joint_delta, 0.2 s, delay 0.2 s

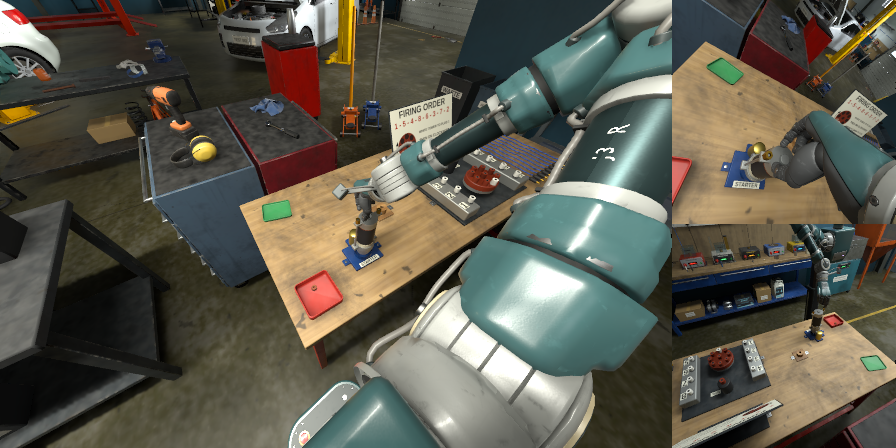R joints -12 128 -23 132 38 -36 109, 406 -373 1087, 0 0 -100, 91 -41 0, 14, tips 14 26 124, 15 67 126, 6 43 74, -10 40 66, -21 39 60. Torso joints 833. Base. Head -38 50. Camera 112 -53 1550, 51 -39 -77, -62 -79 0

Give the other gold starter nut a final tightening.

R491459474477414576434501t500500500i500500500m500500500r500500500l501500499 B500500500 E501500
